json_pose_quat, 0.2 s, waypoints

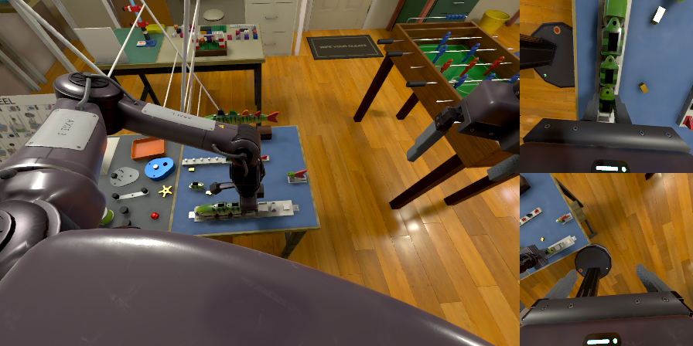R 386 -219 1229, 0 0 -100, 0 -100 0, 110. L 357 131 865, 0 0 -100, 93 37 0, 25. Base. Head 18 59. Camera 120 20 1499, 49 16 -86, 30 -95 0
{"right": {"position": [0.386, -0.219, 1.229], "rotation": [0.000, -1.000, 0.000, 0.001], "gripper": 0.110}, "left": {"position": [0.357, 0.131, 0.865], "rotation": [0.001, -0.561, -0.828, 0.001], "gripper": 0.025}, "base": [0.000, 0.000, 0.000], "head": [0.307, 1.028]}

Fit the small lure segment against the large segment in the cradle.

{"right": {"position": [0.387, -0.220, 1.228]}, "left": {"position": [0.357, 0.132, 0.857], "rotation": [-0.001, -0.566, -0.825, 0.000], "gripper": 0.000}, "base": [0.000, 0.000, -0.001], "head": [0.301, 1.027]}
